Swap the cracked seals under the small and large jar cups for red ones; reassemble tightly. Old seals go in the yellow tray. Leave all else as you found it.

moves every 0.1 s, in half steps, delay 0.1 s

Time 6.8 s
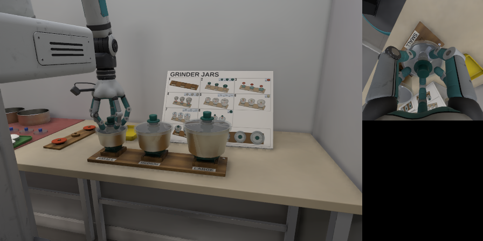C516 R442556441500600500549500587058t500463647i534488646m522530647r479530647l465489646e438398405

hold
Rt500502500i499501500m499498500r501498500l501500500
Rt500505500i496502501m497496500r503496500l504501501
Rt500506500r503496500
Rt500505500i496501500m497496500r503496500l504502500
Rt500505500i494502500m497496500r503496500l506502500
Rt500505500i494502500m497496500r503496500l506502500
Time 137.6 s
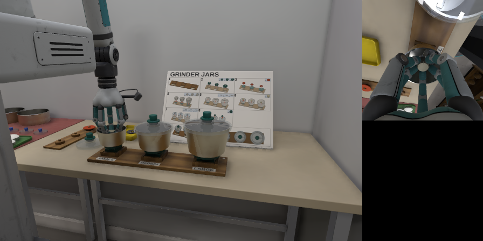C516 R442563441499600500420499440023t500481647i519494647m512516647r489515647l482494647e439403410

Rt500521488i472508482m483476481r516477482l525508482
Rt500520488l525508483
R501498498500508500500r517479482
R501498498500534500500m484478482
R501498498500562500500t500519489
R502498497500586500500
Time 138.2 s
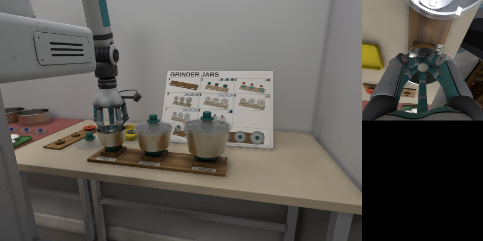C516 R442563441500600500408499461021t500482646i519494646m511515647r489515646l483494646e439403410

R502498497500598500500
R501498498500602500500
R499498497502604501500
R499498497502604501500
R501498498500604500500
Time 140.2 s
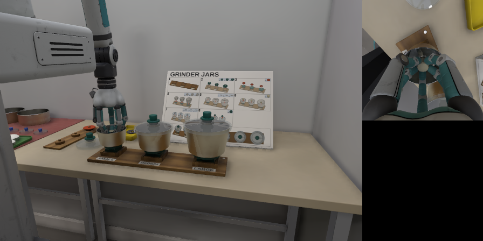C516 R442563441500600499596499472021t500482646i519495646m511515647r489515646l483494646e439404410

R500498500500608500500i473506483r518480483l524507484
R502498501500608500500
R502498501500606500500
R503498499500596500500
R503500499500582500500
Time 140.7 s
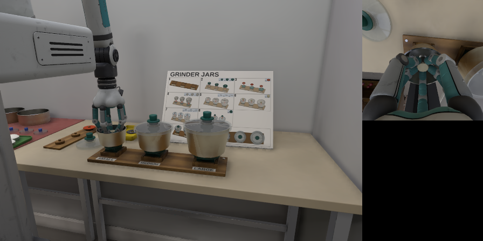C516 R442563441500600499530499405021t500482646i518494646m511515647r490515646l483494646e439404411

R501498498500552500500
R501498498500520500500
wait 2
Rt500512494i483504491m489486491r511487491l515504492
R503496499t500502499i497501499m498497499r502498499l503501499
R503490499t500499500i501500500m500501500r500501500l499500500
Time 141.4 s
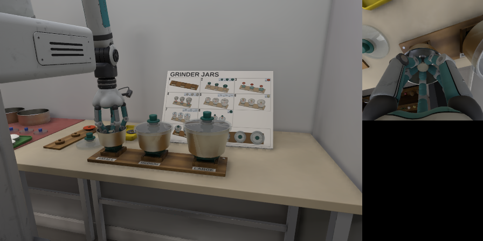C516 R442563441500600499507499400022t500481647i519494647m512515647r489515647l483494646e439404410

R501484498500496500500
R501482498500470500500t500500499i500500499m500500499r500500499l500500499
R501482498500438500500t500499499i500499499m500500499r500500499l500500499
R501488498500414500500t500497499i502499499m502501499r499502499l498499499
R502496497500400500500t500497500i502499500m502502500r498502500l497499500
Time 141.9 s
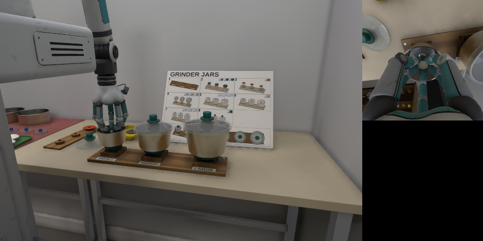C516 R442560441500600499538499408025t500479646i520494646m512517647r489517646l481494646e438401408

R502500497500396500500
R502500497500396500500l498499501
R502498497500396500500m500501500
R501498498499394502500
R501498498499394502500l499500500
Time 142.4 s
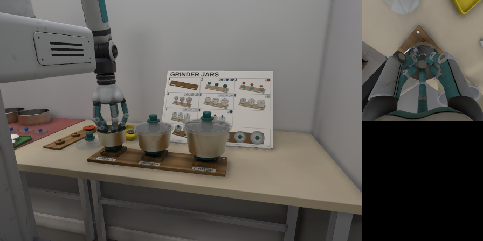C516 R442560441501600500598499480030t500477646i522493646m514519647r487518646l478493646e438401408

R501500498500396500500
R502500497502396501500
R502498497500396500500
R501498498500398500500
R501498498500400500500
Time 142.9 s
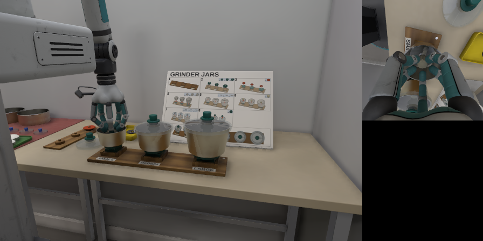C516 R442560441501600500570499571030t500477646i522493646m514519647r487518646l478493646e438401408

R501498498500400500500
R501498498500400500500
R501498498500400500500
R502498497500400500500
R502498497500400500500
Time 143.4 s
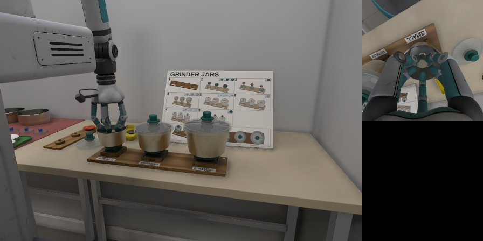C516 R442560441500600501484499599030t500477646i522493646m514519647r487518646l478493646e438401408

R501498498500400500500
R501500498500398500500
R501500498500398500500
R501498498500400500500
R502498497500400500500
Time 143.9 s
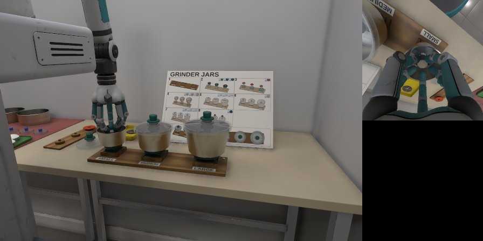C516 R442560441500600500410499544030t500477646i522493646m514519647r487518646l478493646e439401408

R502498497500398500500
R501498498500396500500
R501498498500396500500
R501498498500396500500
R501498498500396500500
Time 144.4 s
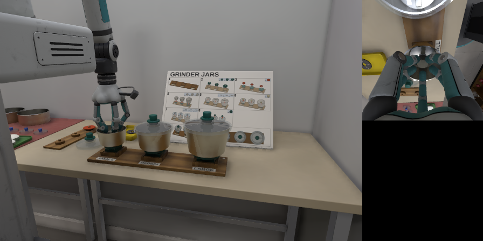C516 R442560441500600500413499451030t500477646i522493646m514519647r487518646l478493646e439401408

R501498498500408500500
R502500497500424500500
R502506497500456500500
R501512498
R501512498502498501500
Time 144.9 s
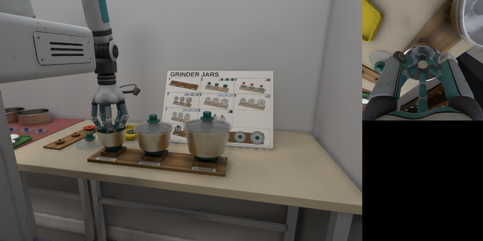C516 R442561441500600499461499408030t500477646i522493646m514519647r487518646l478493646e439402409

R501508498
R502504497
hold
hold
R501504498t500503500i498501500m498498500r502497500l502500500
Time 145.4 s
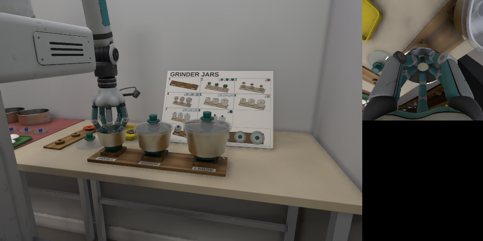C516 R442563441500600500461500408030t500477646i521493646m513518646r487518646l479493646e439403410

Rt500504500i497501500m497497500r502496500l504501500
Ri501499501m497497500r503496500l503501501
R501502498500506500500t500504500m501501500r500500499l504501501
R501502498500530500500t500504498i495502498m496495497r504494497l505502497
R501502498500558500500t500513493i480507489m487483488r513482488l519506488
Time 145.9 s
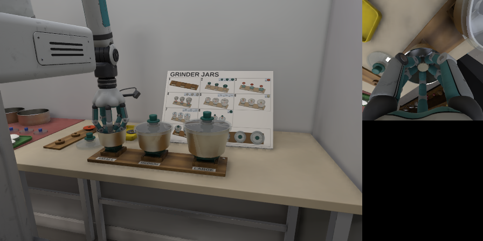C516 R442563441500600500453500412025t500481647i520493646m513517646r488517646l482494647e439404410

R502502497500584500500t500522485i468511477m479473477r519472477l529509477
R502500497500598500500t500524483i466512473m478471473r521470473l532510474
R502500497500604500500r521472474l531510475
R502498497500604500500i467511474
R500498496502604501500
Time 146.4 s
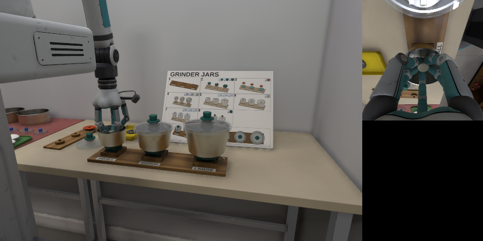C516 R442564441500600500402500481021t500482645i518494645m512515645r489514646l484495645e439404411

R499498497502604501500
R499498497500604500500
R499498497500604500500
R499498497500602500500
R499498497500600500500
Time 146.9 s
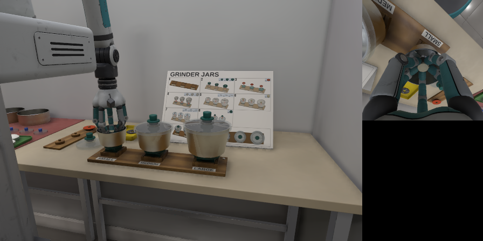C516 R442564441500600500429499571021t500482645i518494645m512515645r489514646l484495645e439404410

R499498497500600500500
R498498499500600500500
R498498499500598500500
R498498499500598500500m478473474r522474474
R498498499500600500500
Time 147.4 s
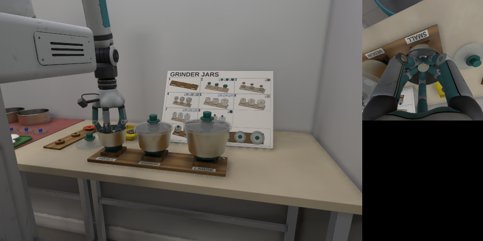C516 R442564441500600500515500599021t500482645i518494645m511515645r489514646l484495645e439404411

R500498500500600500500
R500498500500598500500
R500498500500600500500
R500498500501602498500
R500498500501594498500
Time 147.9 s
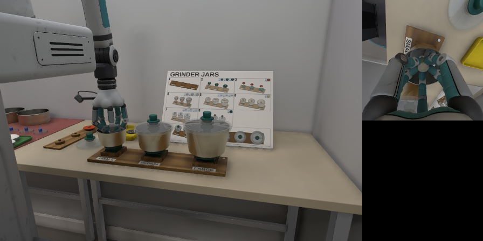C516 R442564441501600500589499546021t500482645i518494645m511515645r489514646l484495645e438404411

R500498500502580501500
R502498501502568501500
R502498501500560500500
R502498501500556500500t500523485r523474475l531509476
R502498501500556500500
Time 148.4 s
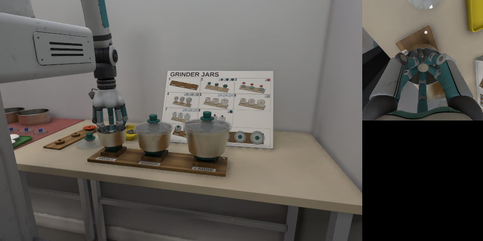C516 R442564441501600499599499483021t500482645i518494645m512515645r489515646l484495645e438404411

R502498501502556501500
R502498501502556501500
R502498501500556500500
R502498501500554500500
R503498499502554501500
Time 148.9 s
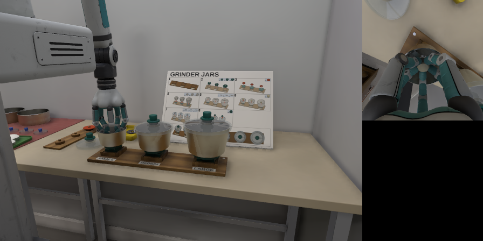C516 R442564441501600499577499436021t500482645i518493645m513515645r490515646l484496645e438404411

R503498499502556501500t501523485i467513473l531507476
R503498499500540500500t501523485m476474475r521473475
R503498499500518500500t501523485i467514474m475475475r520472475l531505477
hold
hold
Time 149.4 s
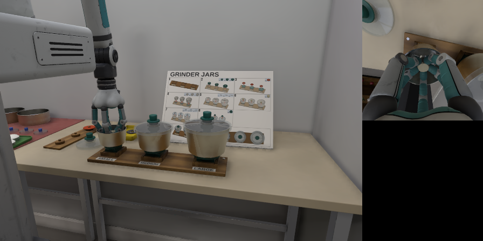C516 R442564441500600499556499417021t500482645i518493645m513514646r491516646l484496645e438404411

R503498499500496500500t501516491i477510485m483482485r514480485l522503486
R503498499500492500500t500504498i494503497m495495497r504495497l506501497
R503496499t500499500i500499500m501500500r500501500l500501500
Rl499500500
R503494499t500500499i500500499m500500499
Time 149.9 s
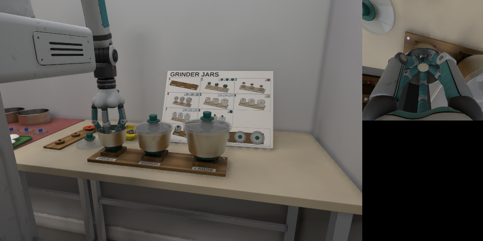C516 R442564441501600499559499419025t500480646i520492646m515516646r490517646l482496646e438404411

R503490499t500500499i500500499m500500499r500500499l500500499
R503486499t500499499i501500499m500500499r500501499l500500499
R503482499
R502482497l501500499
R502482497t500500501i500500501m500501501r499501500l499499500
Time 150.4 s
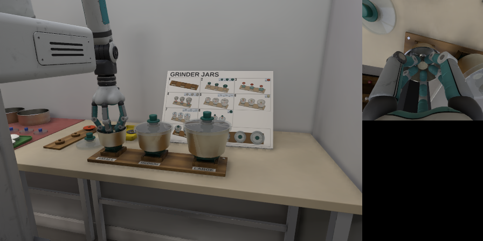C516 R442560441500600499559499419027t500479645i521492645m515516645r489518646l481496645e438401408

R502482497t500499501i501501501m500502501r498501501l497498501
R500482496t500498501i501501501m500503501r497501501
R501488498t500498501i502501501l497498501
Rt500498501
hold
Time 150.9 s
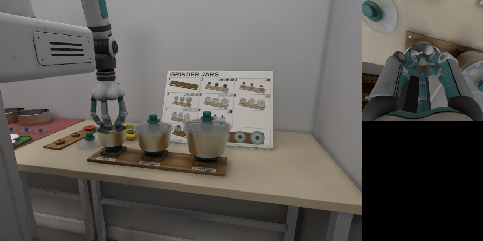C516 R442557441500600499559499419031t500477646i522493647m515519646r487519646l478493646e438399406

Rm499501500
hold
hold
R500500496
hold
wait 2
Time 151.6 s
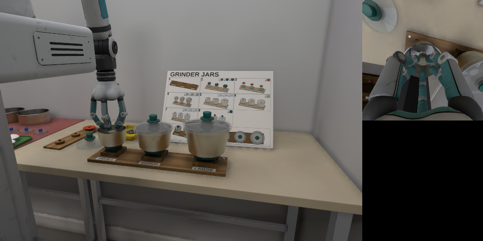C516 R442557441500600499559499419032t500476647i523493647m514520646r486519646l478493646e438399406

R501484498502498501500t500496500i503499500m502503500r498503500l496499500
R500466500t500493500i507498500m504505500r495506500l493497500
R492448507502500501500t500490500i510497500m506508500r494508500l490497500
R480442516t500492500i508497500m505507500r495507500
R464462530
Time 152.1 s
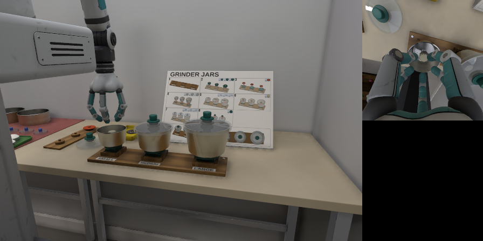C516 R440548443500600500559500420049t500467647i531490647m519526646r481526646l469490646e436393400

R450490543m502502500
R443518553
R440536553l499499500
R440542553
R439542551
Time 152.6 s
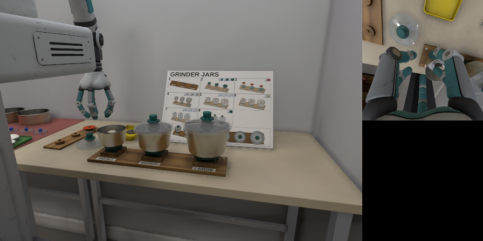C516 R424553457500600500559499420054t500465647i533489647m520528646r480528646l467489646e427401408

R442542550
R446538547
R460528535
R475516520
R491506508
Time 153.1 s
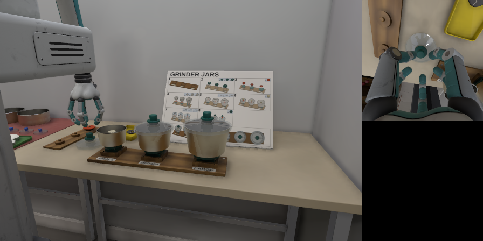C516 R411562468500600500559500420054t500465647i533489647m520528646r480528646l466489646e420412416

R499500502
hold
hold
R501514498
R502532497
R502548497
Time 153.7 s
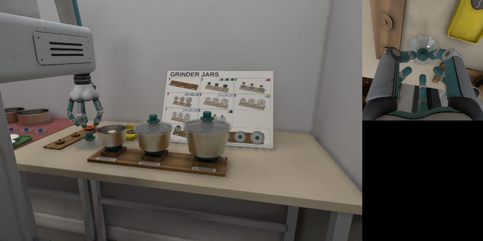C516 R411565469500600500559500420054t500465647i533489647m520528646r480528646l466489646e419415418

R503554499
R501550498
R501540498
R501528498
R502518497
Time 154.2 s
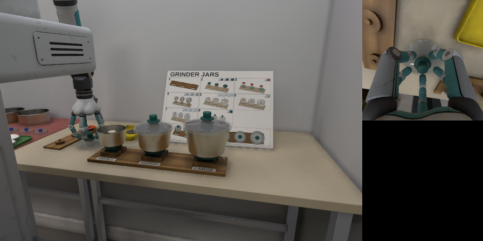C516 R411578469500600500559500420054t500465647i533489647m520528646r480528646l466489646e418425423

R502508497
hold
R501498498
hold
Rt500502500i498501500m499499500r501499500l501500500
Rt500505500i495502500m497496500r503496500l504501500
Rt500505500
Rt500505500i495502500m497496500r503496500l504502500
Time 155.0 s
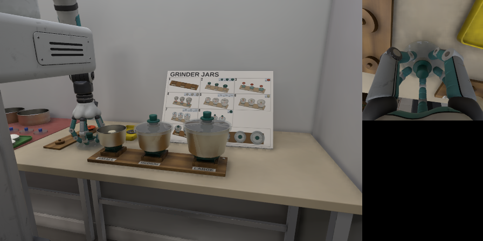C516 R411580469500600500559500420049t500468647i531490647m519526647r481527647l468489646e418426424

Rt500505500i494502500m497496500r503496500l504502500
Rt500505500m497496500r503496500l504502500
Rt500505500i494502499m497496500r503496500l504501500
Rt500500499i493502499m500499500r500499500l504501500
Rt500500499i493502499l499500500
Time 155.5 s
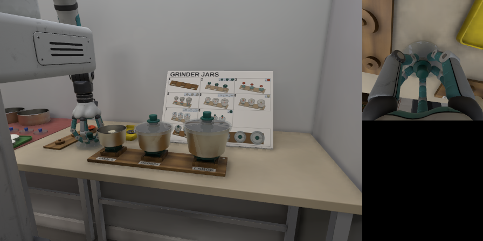C516 R411580469500600500559500420038t500473647i526491647m516522647r484522647l473491647e418425424

Rt500503499i498501499m498498499r501497499l501500500
Rt500513495i485505492m490486492r510486492l514505493
Rt500522489i473509483m482476483r518476483l528509484
Rt500528484i465511475m478470476r522470475l535511476
Rt500527484i467511476l534510477
Ri467511477
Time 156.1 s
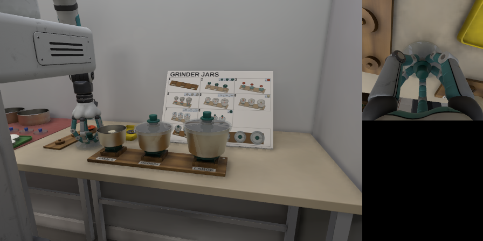C516 R411580468500600500559500420035t500475646i523493646m515520646r485521646l475493646e418426424

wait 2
R501480498
R501458498
R506430494
R512412486
R526404478
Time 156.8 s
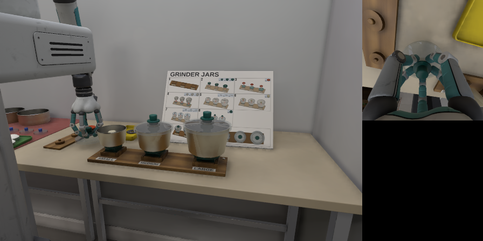C516 R411569468500600500559500420035t500475646i523493646m515520646r485521646l475493646e420415418

R537406466
R551418455
R560432447
R568444437
R571456435
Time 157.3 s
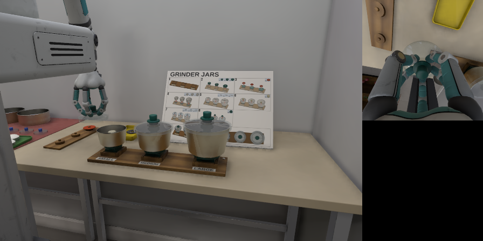C516 R424547457500600501559501420035t500475646i523493646m515520646r485521646l475493646e429396403

R569468438i468511478m479472477r522471476l534508477
R562482443
R551510455
R537538466
R522546481
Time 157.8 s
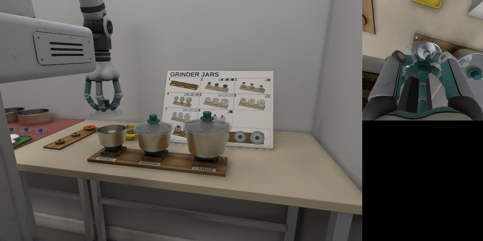C516 R440544443499600500559501420035t500475646i523493646m515521646r485521646l475492646e437392398

R509538492
R502522497
R500506496
hold
hold
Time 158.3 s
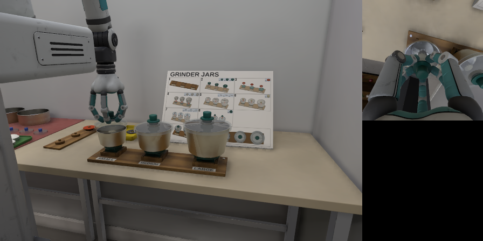C516 R442551441500600500559500420035t500475646i523493646m515521646r485521646l475492646e438395402

R501506498
R503514499
R503518499
R503516499
R501514498
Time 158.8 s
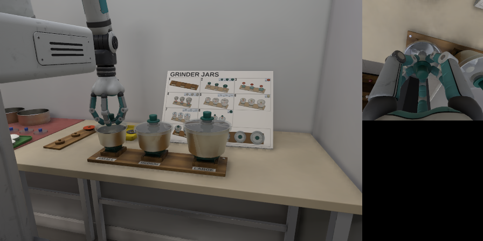C516 R442555441500600500559500420035t500475646i523493646m515521646r485521646l475492646e438398405

R502512497
R502510497
R502514497
R501518498
R501522498i467511477m479471477r521471477l533510478
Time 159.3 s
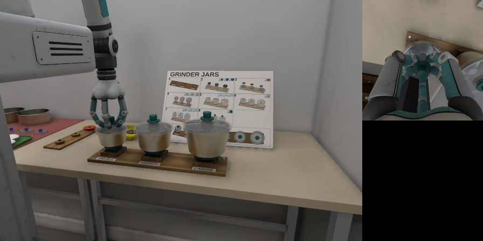C516 R442556441500600500559500420035t500475646i523493646m515521646r485521646l475492646e438399406

R502526497
R502528497
R502528497
hold
R502524497
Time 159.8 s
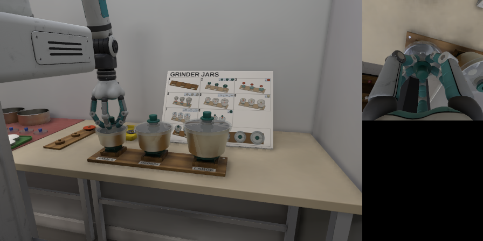C516 R442557442500600500559500420035t500475646i523493646m514521646r485521646l475493646e438399406

R502518497
R502512497
R502508497
R502504497
R502502497
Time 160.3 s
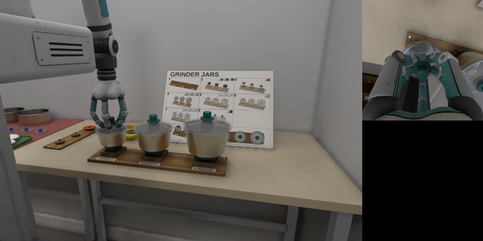C516 R442557442500600500559500420034t500475646i523493646m514520646r485521646l475493646e438399406

R502500497
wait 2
Rt500514493i482506490m489484490r512484490l518505491
Rt500501500i499500500m500499500r500499500l501500500
Rt500499500i501500500m500501500r500501500l499500500
hold
Rt500500499i500500499m500500499r500500499
Rt500500499i501500500m500501500r500501500l500500499
Rt500495500i505499500m503504500r498504500l496499500
Rt500490500i510497500m506508500r495508500l491497500
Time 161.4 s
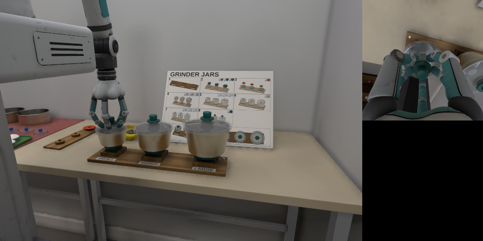C516 R442557441500600500559500420041t500472646i525492646m516523646r483523646l472492646e438398406

Ri512496500m507509500r494509500l491496500
Rt500495500l495498500
Ri503499501m501501501r499501501l499499501
Ri499500501l501500501
Rt500501500
Rm499498500r501498500l502500500
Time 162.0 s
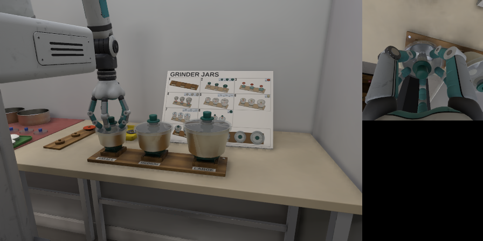C516 R442557441500600500559500420058t500464646i535488647m522530647r478530647l465489647e439398406

R501498498
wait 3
R501480498
R502458497
R507432495
R517414494
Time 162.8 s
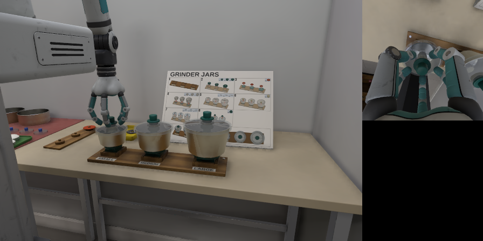C516 R443550441500600500559500420056t500464646i534489647m521529647r479529647l466489647e438393399

R541414489
R564426481
R584448476
R596472476
R602488475
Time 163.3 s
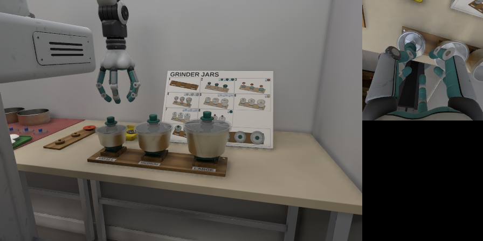C516 R458532437499600500559501420056t500464646i534489647m521529647r479529647l466489647e444384384

R603494473
R604498471
R604500471
R604498471
R603498473
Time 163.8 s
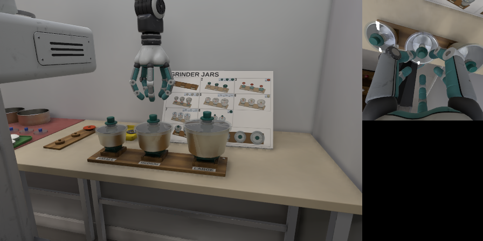C516 R486531431499600500559501420056t500464646i534489647m521529647r479529647l466489647e456385381

R603498473
R601498472
R598498473
R590498475
R569498479
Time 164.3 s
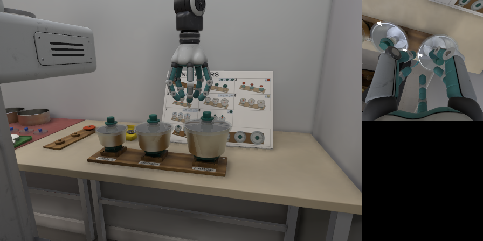C516 R514531424499600500559501420056t500464646i534489647m521529647r479529647l466489647e469390379

R545498486
R520498493
hold
hold
hold
